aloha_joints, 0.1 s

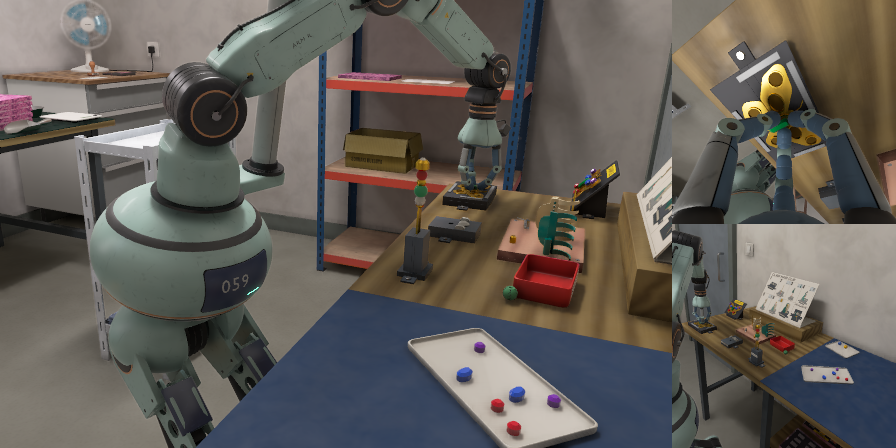R joints -69 47 73 -11 58 117, 199 572 839, -1 -1 -100, 74 -67 0, 13, tips 0 -14 146, 12 7 146, -13 8 147. Torso joints 199. Base. Camera 773 -633 1172, -60 73 -32, 77 64 2
[-1.197, 0.817, 1.274, -0.199, 1.006, 2.036, 0.09, 0.000, -0.014, 0.146, 0.012, 0.007, 0.146, -0.013, 0.008, 0.147, 0.199, 0.000, 0.000, 0.000]

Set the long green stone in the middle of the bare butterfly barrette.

[-1.197, 0.817, 1.274, -0.199, 1.006, 2.036, 0.13, 0.000, -0.017, 0.146, 0.015, 0.009, 0.146, -0.016, 0.009, 0.147, 0.199, 0.000, 0.000, 0.000]
